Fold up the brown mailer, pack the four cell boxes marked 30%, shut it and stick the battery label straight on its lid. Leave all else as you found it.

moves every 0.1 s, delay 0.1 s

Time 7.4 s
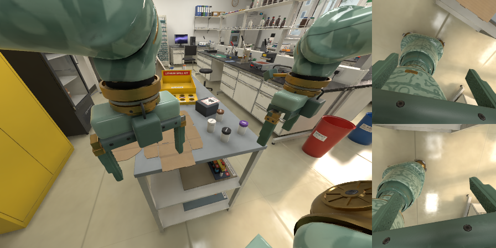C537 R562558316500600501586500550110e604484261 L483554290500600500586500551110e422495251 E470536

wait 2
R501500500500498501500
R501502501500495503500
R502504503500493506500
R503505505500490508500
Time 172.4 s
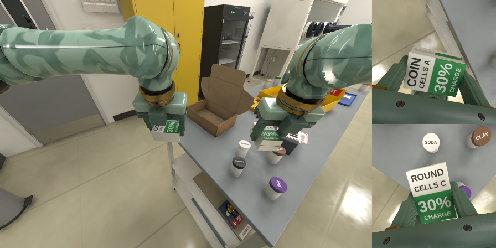C539 R557564314502598521599500490050e614504262 L487565319502598520600500490075e413513301 E506539

B502504496
B502505496
B503506495
B504507493
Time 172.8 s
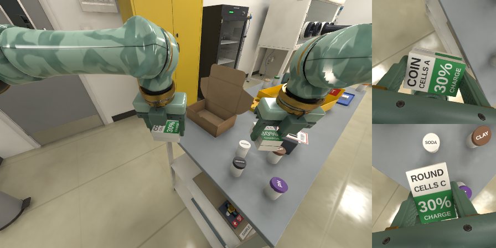C539 R557564314502598520599500490050e614504262 L487565319502598520600500490075e414513301 E506539

B504508492
B504508492
B504508491
B504509491
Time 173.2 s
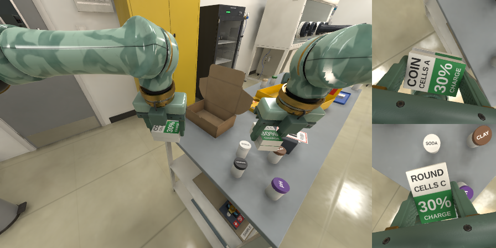C539 R557564314502598520599500490050e614504262 L487565319502598520600500490075e414513301 E506539

B504510491
B504509491
B505509491
B504508492
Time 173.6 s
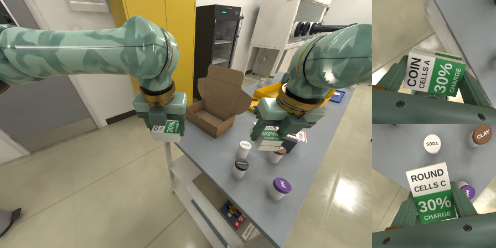C539 R557564314502598521599500490050e614504262 L487565319502598520600500490075e414513301 E506539

B504508492
B504507493
B503506494
B502506495
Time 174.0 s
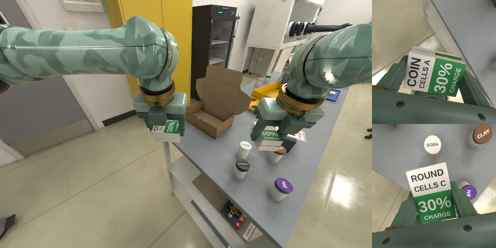C539 R557564314502598521599500490050e614504262 L487565319502598521600500490075e414513301 E506539

B502505495
B502503497
B501501498
hold
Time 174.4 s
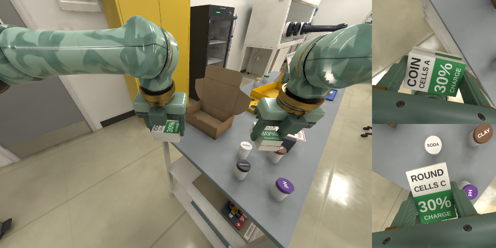C539 R557564314502598521599500490050e614504262 L487565319502598521600500490075e414513301 E506539

hold
B500501500
B501502499
B501502498
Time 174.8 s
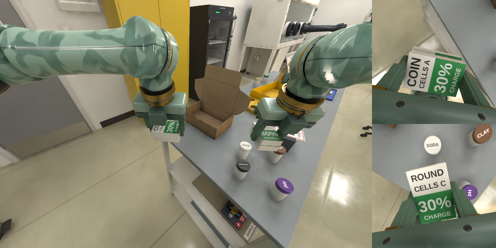C539 R557564314502598521599500490050e614504262 L487565319502598521600500490075e413513301 E506539

B501503497
B501503497
B502503497
B502504496
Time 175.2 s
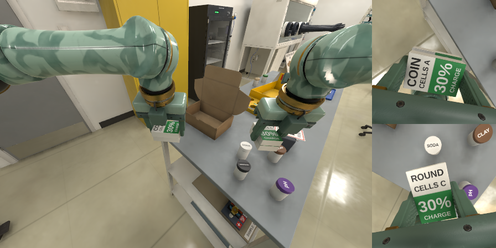C539 R557564314502598521599500490050e614504262 L487565319502598521600500490075e413514301 E506539

B502505495
B502505495
B503506495
B503506494
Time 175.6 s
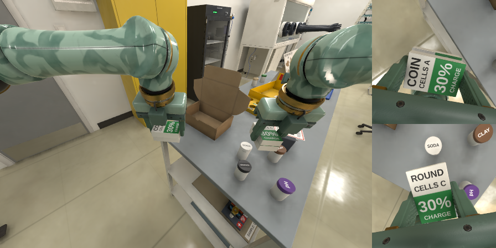C539 R557564314502598521599500490050e614504262 L487565319502598520600500490075e414514301 E506539

B503507493
B503507493
B504507493
B504508492
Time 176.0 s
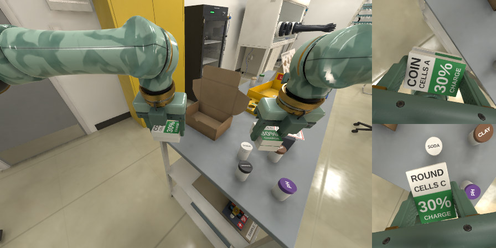C539 R557564314502598521599500490050e614504262 L487565319502598520600500490075e413513301 E506539

B504509491
B504509491
B505509491
B505510491
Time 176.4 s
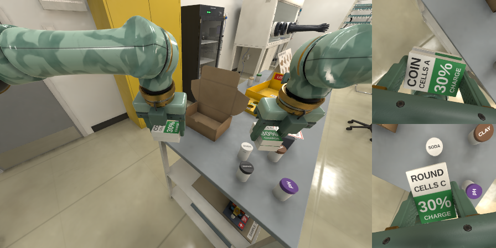C539 R557564314502598521599500490050e614504262 L487565319502598520600500490075e414513301 E506539

B505510490
B505510489
B505511489
B506512489
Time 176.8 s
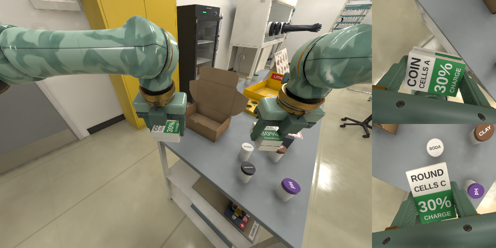C539 R557564314502598521599500490050e614504262 L487565319502598520600500490075e414513301 E506539

B506512489
B506512488
B506512487
B506513487
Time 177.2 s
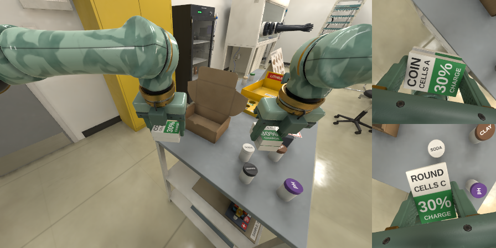C539 R557564314502598520599500490050e614504262 L487565319502598520600500490075e414513301 E506539

B506513487
B506513487
B507514487
B507514486
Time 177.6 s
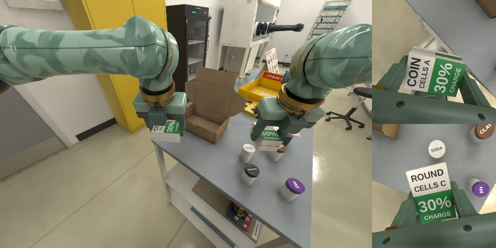C539 R557564314502598521599500490050e614504262 L487565319502598520600500490075e414513301 E506539

B507514486
B507514486
B507515486
B507515485
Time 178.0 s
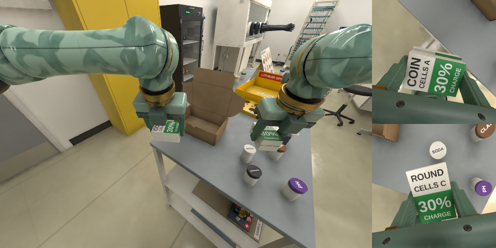C539 R557564314502598521599500490050e614504262 L487565319502598520600500490075e413514301 E506539

B507515485
B508515485
B508515485
B507515485
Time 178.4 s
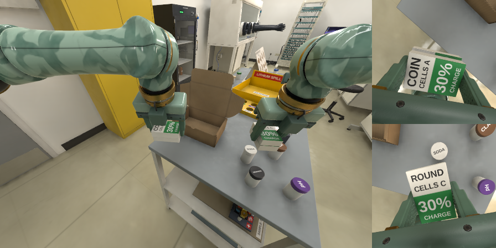C539 R557564314502598521599500490050e614504262 L487565319502598521600500490075e414514301 E506539

B507516485
B508516485
B508516484
B508515484
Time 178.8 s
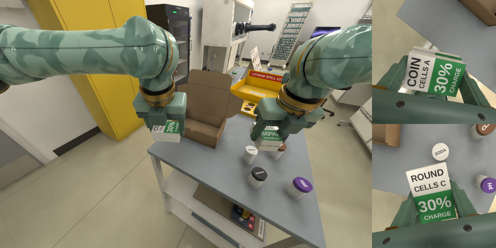C539 R557564314502598521599500490050e614504262 L487565319502598521600500490075e414514301 E506539

B508515484
B507516485
B507516485
B508516484
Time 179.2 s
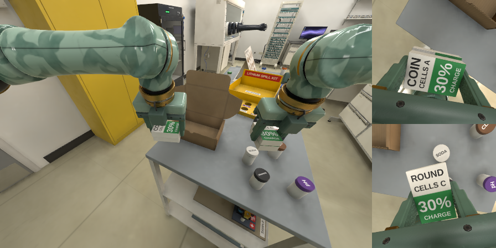C539 R557564314502598521599500490050e614504262 L487565319502598520600500490075e413513301 E506539

B508516484
B508516484
B508515485
B507515485
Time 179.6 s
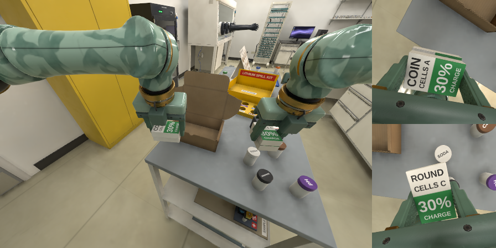C539 R557564314502598520599500490050e614504262 L487565319502598520600500490075e413513301 E506539

B507515485
B508515485
B508515485
B507515485
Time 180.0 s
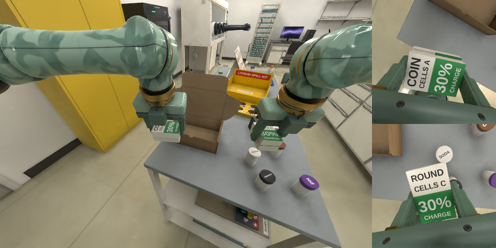C539 R557564314502598521599500490050e614504262 L487565319502598521600500490075e414514301 E506539

B507515486
B507515486
B507514486
B507514486
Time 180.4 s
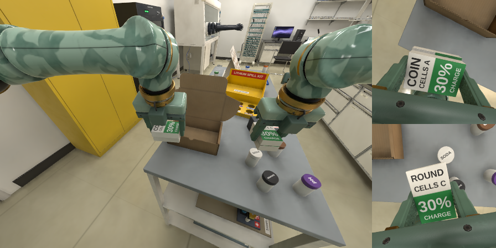C539 R557564314502598521599500490050e614504262 L487565319502598521600500490075e414513301 E506539

B507514486
B506514486
B506513487
B506513487
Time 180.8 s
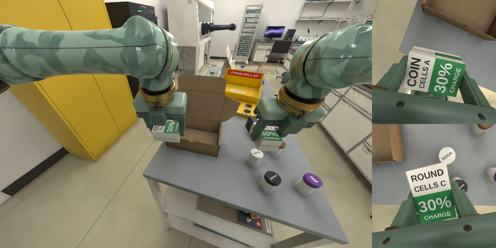C539 R557564314502598520599500490050e614504262 L487565319502598520600500490075e414513301 E506539

B507513487
B506512488
B506512489
B506512489
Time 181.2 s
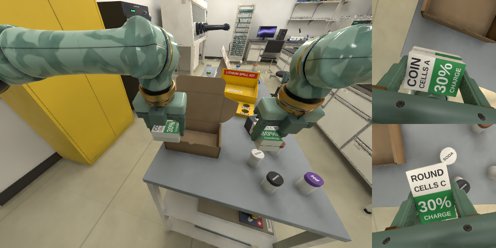C539 R557564314502598520599500490050e614504262 L487565319502598520600500490075e414513301 E506539

B505511488
B505510489
B505510490
B505510490
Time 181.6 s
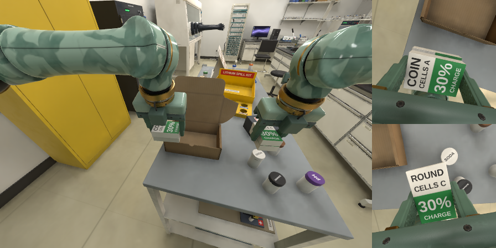C539 R557564314502598521599500490050e614504262 L487565319502598520600500490075e414513301 E506539

B505510491
B505510491
B504509491
B504508492
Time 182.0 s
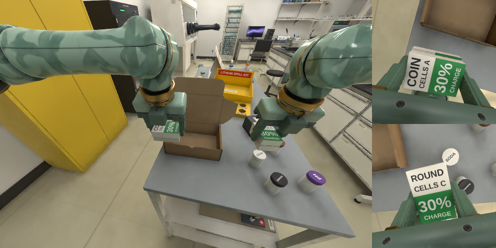C539 R557564314502598521599500490050e614504262 L487565319502598520600500490075e414513301 E506539

B504508492
B503507493
B503507493
B503506494
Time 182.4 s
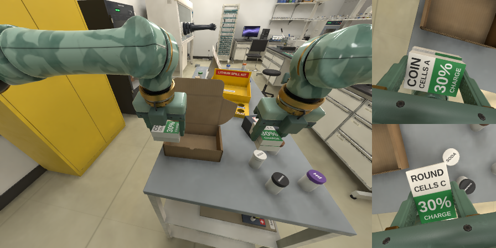C539 R557564314502598520599500490050e614504262 L487565319502598520600500490075e414513301 E506539

B503506494
B503505495
B502505495
B502504496
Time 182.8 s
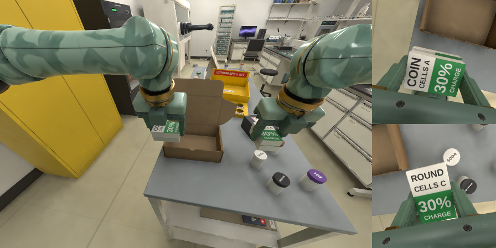C539 R557564314502598521599500490050e614504262 L487565319502598520600500490075e414513301 E506539

B502504496
B501503497
B501503497
R500499499 B501502498
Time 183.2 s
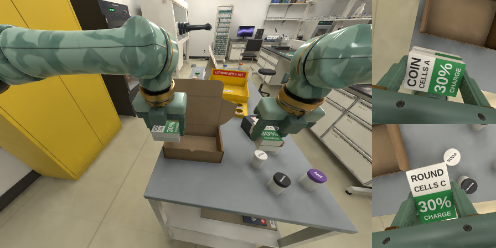C539 R557564314502598520599500490050e614504262 L487565319502598520600500490075e414513301 E506539

B501502498
hold
hold
hold
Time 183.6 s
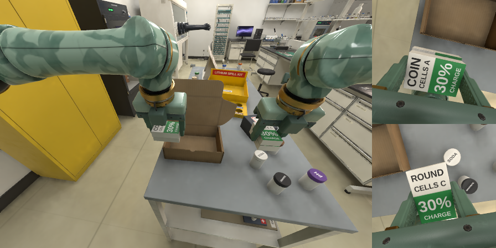C539 R557564314502598520599500490050e614504262 L487565319502598520600500490075e414513301 E506539

hold
L506509516
L513518532
L515522538
L515522538
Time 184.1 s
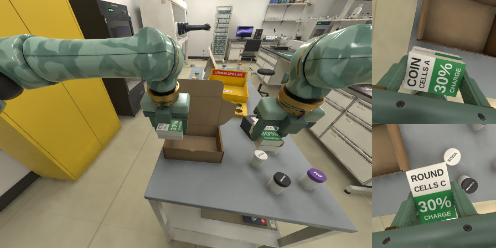C539 R557564314502598521599500490050e614504262 L489569326502598520600500490075e417517304 E506539

L515522538
L515522537501500499500
L512528532
L509534526
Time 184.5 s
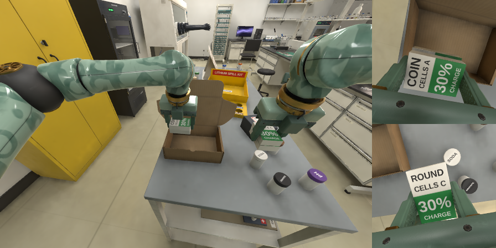C539 R557564314502598521599500490050e614504262 L496579343501598520599501490075e426527308 E506539

L505540517
L502543509
L501545503
L501543501
